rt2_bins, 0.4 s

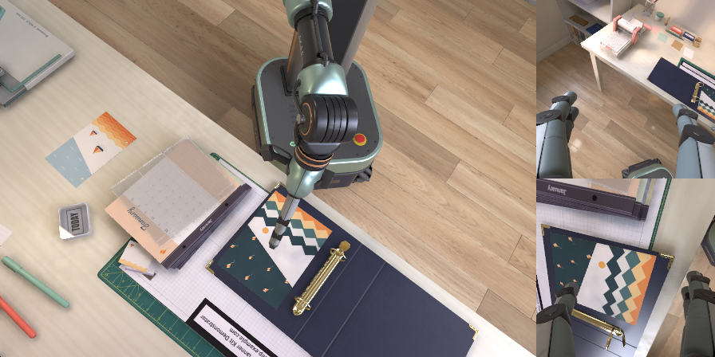R 572 -282 784, 23 -14 -96, -83 49 -27, 126, tips 0 -75 145, 12 87 141, -12 84 142. L 633 247 1047, 62 -27 -73, -25 -96 14, 126, tips 0 75 145, 12 -74 147, -12 -74 147. Camera 847 -443 1552, -40 15 -90, 13 98 11

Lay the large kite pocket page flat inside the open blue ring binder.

0 130 127 127 137 143 128 0 128 128 128 128 123 130 128 124 129 128 128 128 128 128 128 0 128 128 128 128 128 128 128 128 128
